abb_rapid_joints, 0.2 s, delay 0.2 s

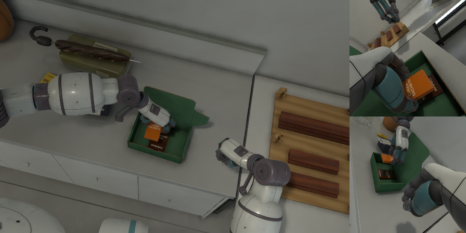R joints -5 34 38 120 74 -89 -40, 424 -490 201, 11 8 -99, 78 61 13, 0, tips 20 50 152, 30 64 155, 6 64 154. L joints 75 15 -88 90 84 -51 -35, 557 -235 127, 7 -4 -100, 21 98 -2, 52, tips 21 -12 153, 29 -84 155, 6 -84 154. Torso joints 561. Base. Camera 31 -229 1342, 43 -5 -90, 7 -99 9
T_ROB_R: MoveAbsJ [-5.0,33.9,38.0,120.2,74.4,-89.3,-39.9], vmax, fine, tool0;
T_ROB_R: g_MoveTo 0.0;
T_ROB_R: Set_thumb [20.4,49.8,152.3];
T_ROB_R: Set_index [30.1,64.3,154.5];
T_ROB_R: Set_middle [6.3,63.5,154.2];
T_ROB_L: MoveAbsJ [75.5,14.8,-87.8,90.0,84.4,-50.9,-34.8], vmax, fine, tool0;
T_ROB_L: g_MoveTo 52.1;
T_ROB_L: Set_thumb [20.9,-11.7,153.0];
T_ROB_L: Set_index [29.4,-84.2,155.0];
T_ROB_L: Set_middle [5.7,-84.3,154.2];
Set_torso [561.0];
Set_base [0.0,0.0,0.0];

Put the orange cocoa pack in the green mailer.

T_ROB_R: MoveAbsJ [-5.0,33.9,38.1,120.4,74.4,-89.3,-39.8], vmax, fine, tool0;
T_ROB_R: Set_thumb [21.3,51.9,152.2];
T_ROB_R: Set_index [30.1,62.0,154.2];
T_ROB_R: Set_middle [6.3,63.3,154.0];
T_ROB_L: MoveAbsJ [71.0,11.9,-89.9,84.0,82.4,-46.7,-38.7], vmax, fine, tool0;
T_ROB_L: g_MoveTo 37.5;
T_ROB_L: Set_thumb [22.8,-37.1,150.2];
T_ROB_L: Set_index [29.1,-67.8,150.7];
T_ROB_L: Set_middle [6.0,-77.4,152.0];
Set_base [0.1,-0.2,0.0];
